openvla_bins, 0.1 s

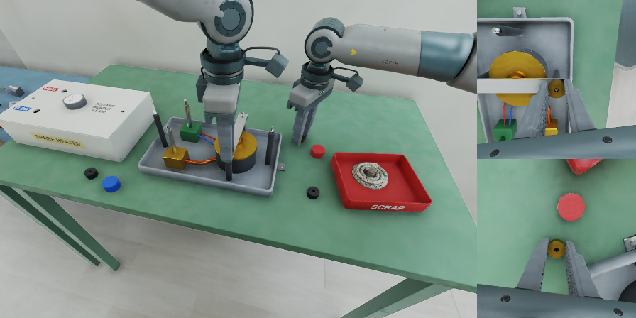R 174 -63 664, 0 68 73, -70 52 -49, 26. L -24 -21 500, 0 68 73, -10 73 -68, 25. Camera 1280, 0 -68 -73

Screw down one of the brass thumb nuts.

128 128 128 128 128 128 0 128 129 129 128 160 162 0
